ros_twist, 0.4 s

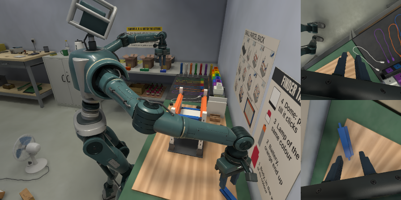R 361 -663 81, -1 0 -100, -100 6 1, 41. L 550 228 302, 1 0 -100, 100 5 1, 21. Base. Camera -61 -939 645, 35 82 -45, 91 -41 -3

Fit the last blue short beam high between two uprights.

right_twist: {linear: {x: 0.014, y: -0.026, z: -0.052}, angular: {x: 0.01, y: 0.01, z: -0.01}}
right_gripper: {position: 0.041}
left_twist: {linear: {x: 0.000, y: 0.000, z: 0.000}, angular: {x: 0.00, y: 0.00, z: 0.00}}
left_gripper: {position: 0.021}
cmd_vel: {linear: {x: 0.000, y: 0.000}, angular: {z: 0.000}}
